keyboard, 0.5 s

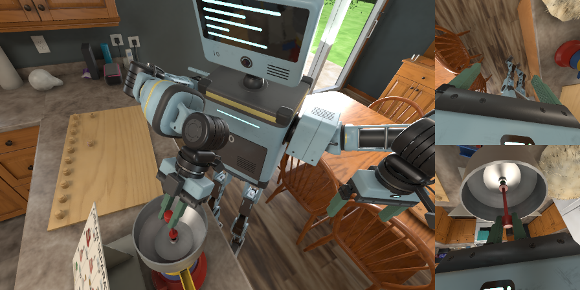R -81 427 212, -36 83 -43, 78 2 -62, 20. L 345 409 227, 0 100 0, -100 0 7, 110. Base. Camera 797, 4 69 72, 100 -6 0

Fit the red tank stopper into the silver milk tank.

R> a1 f22 s2 x8
